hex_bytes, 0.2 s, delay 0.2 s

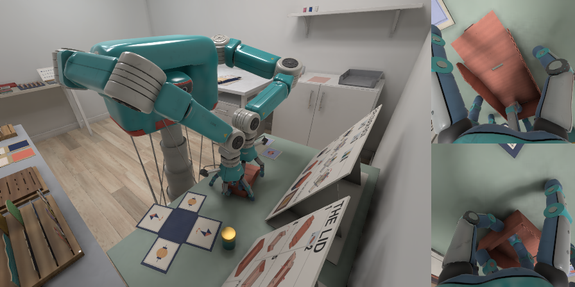R 26 501 502, 0 100 0, 48 0 87, 2, tips 0 -8 109, 79 0 120, 0 8 110, -78 0 120. L 83 481 577, 1 100 2, 96 0 -27, 111, tips 0 63 123, 96 0 109, 0 -62 124, -99 0 106. Base. Camera 508, -3 52 85, 100 5 0

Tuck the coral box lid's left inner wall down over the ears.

800800800800800800FFF80080E7FC8008008008007EE7F08008008008018027FF7FB77E8001E2800800800800800800800800800811800805800800800
